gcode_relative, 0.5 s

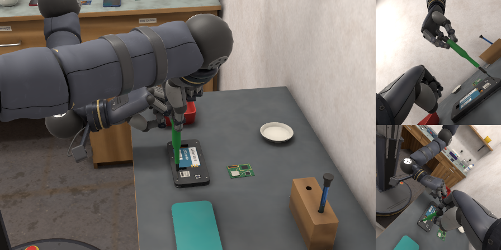R 437 -162 1026, -1 3 -100, -35 94 3, 2, tips 14 34 124, 16 58 125, 6 45 63, -10 43 56, -22 42 51. L 429 -50 955, 84 25 -49, -51 3 -86, 0, tips 21 -44 80, 18 -48 125, 6 -43 74, -10 -40 67, -22 -39 60. Base. Camera 509 -868 1489, -6 83 -56, 100 7 -1

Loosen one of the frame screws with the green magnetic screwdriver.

T1 G91 G1 X1.2 Y1.3 Z-0.5 A0.1 B-0.2 C-53.2 S0.0
